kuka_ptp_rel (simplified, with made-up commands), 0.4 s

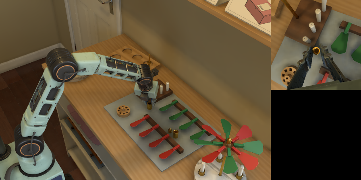R joints 16 24 8 99 22 43 -63, 601 -11 913, 32 26 -91, 63 -77 0, 23. Torso joints 242. Base. Camera -91 -937 2019, 41 62 -67, 83 -56 -2

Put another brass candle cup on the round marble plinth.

PTP_REL {A1 -0.09, A2 -0.75, A3 -0.13, A4 -0.55, A5 -0.29, A6 1.19, A7 0.58}
GRIP(0.2)
